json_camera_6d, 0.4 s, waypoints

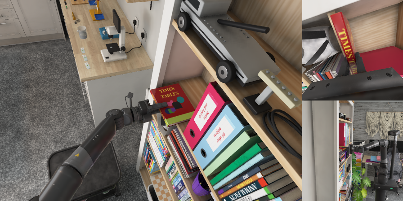R 57 28 884, 92 -23 32, 13 -60 -79, 20. Camera 2067, 12 -61 -79
{"arm": {"position": [0.057, 0.028, 0.884], "rotation": [-0.375, -0.764, 0.525, 0.126, -0.603, -0.787], "gripper": 0.020}}

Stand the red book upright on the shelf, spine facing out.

{"arm": {"position": [0.067, -0.005, 0.854], "rotation": [-0.309, -0.928, 0.209, 0.254, -0.292, -0.922], "gripper": 0.000}}
